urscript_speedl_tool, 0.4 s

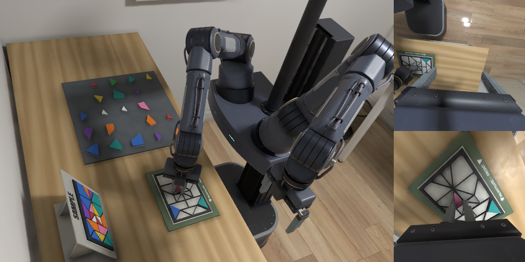R 99 969 669, 0 100 0, 99 0 -16, 19. L 323 728 472, 0 100 0, 43 0 -90, 110. Base. Camera 1000, 12 71 69, 99 -16 0

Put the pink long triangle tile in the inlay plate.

speedl(in_tool([0.000, 0.002, 0.011, 0.00, 0.00, 0.00]), a=5) # right
rq_move(232) # right
speedl(in_tool([0.000, 0.000, 0.000, 0.00, 0.00, 0.00]), a=5) # left
rq_move(0) # left
set_base([0.000, 0.000, 0.000])
